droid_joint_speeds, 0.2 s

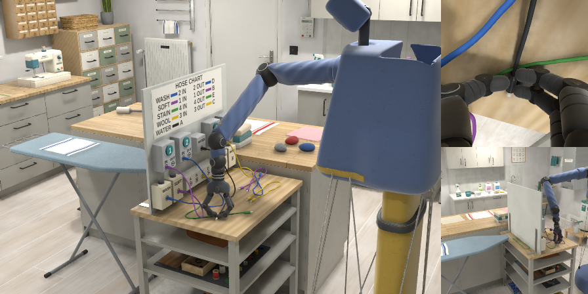R joints 84 17 -125 91 -47 -1 -39, 694 1 8, -7 13 -99, -92 -39 1, 6, tips 0 -19 159, 15 10 159, -15 9 163. Torso joints 895. Base. Camera -516 1993 1134, 49 -81 -32, -86 -51 -2

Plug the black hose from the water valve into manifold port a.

[-0.01, 0.00, 0.00, 0.01, 0.01, -0.02, 0.00, 0.97, 0.000, -0.077, 0.038, 0.000, 0.081, 0.023, 0.000, 0.117, 0.032, 0.000, 0.000, 0.000, 0.00]
